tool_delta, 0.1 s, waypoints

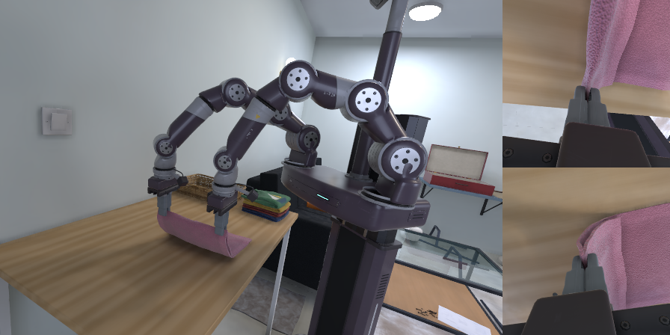R -244 340 764, 4 100 9, 40 -9 91, 5. L -44 340 683, 4 99 10, 40 -10 91, 5. Base. Camera 463, 3 19 98, 99 -14 0

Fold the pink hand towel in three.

R500501463499500500500 L501502462498500500500 B500500500
